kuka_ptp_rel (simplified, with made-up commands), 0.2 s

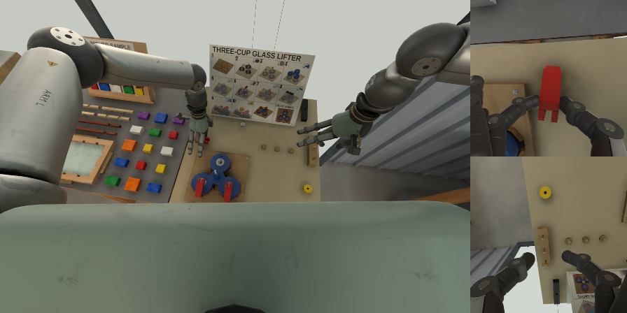R joints 117 65 -122 133 -78 3 75, 389 -310 225, 1 0 -100, 18 98 0, 35, tips 0 -27 145, 23 102 129, 0 25 146, -23 103 129. L joints 88 15 -127 77 -59 13 -44, 530 139 31, -14 4 -99, 94 -30 -15, 21, tips 0 21 144, 23 -87 141, 0 -17 145, -23 -87 140. Torso joints 877. Base. Camera 117 -2 721, 42 0 -91, -1 -100 0

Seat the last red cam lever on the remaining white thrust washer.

R: GRIP(34.7)
L: PTP_REL {A1 2.26, A2 -1.22, A3 -0.94, A4 4.37, A5 -0.16, A6 -1.00, A7 -5.53}
L: GRIP(5.8)
L: SET_ring({ring_x 0.0, ring_y 4.2, ring_z 2.3})
